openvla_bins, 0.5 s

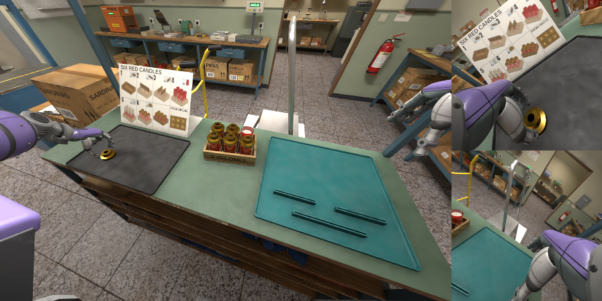R 380 -37 317, 0 70 72, 33 -68 66, 96, tips 15 -12 123, 21 106 124, 4 106 125, -13 107 122. L -526 -3 654, 0 70 72, -32 68 -66, 51, tips 15 -14 124, 24 -80 126, 6 -80 125, -10 -40 66. Base. Camera 508, 0 -70 -72

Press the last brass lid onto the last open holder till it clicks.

128 128 128 128 128 128 255 128 128 128 128 128 128 128 128 128 128 128 128 128 134 134 128 128 128 136 128 128 128 128 128 128 128 128 128 128 128 128 128 128 128
